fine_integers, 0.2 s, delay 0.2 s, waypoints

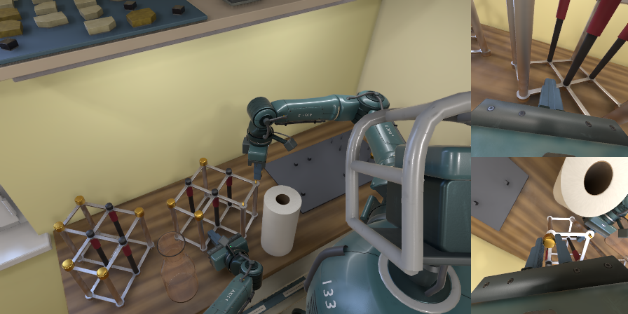R 420 -292 215, 0 1 -100, -35 94 1, 23. L 494 -144 26, 88 -39 -29, -40 -92 1, 0. Base. Camera 123 308 906, 38 -62 -69, -85 -52 -1
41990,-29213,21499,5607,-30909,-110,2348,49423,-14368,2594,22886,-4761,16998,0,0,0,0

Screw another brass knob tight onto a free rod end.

42482,-28612,20925,6331,-30874,-127,1374,49358,-14163,1715,23169,-4818,16731,0,16,53,5
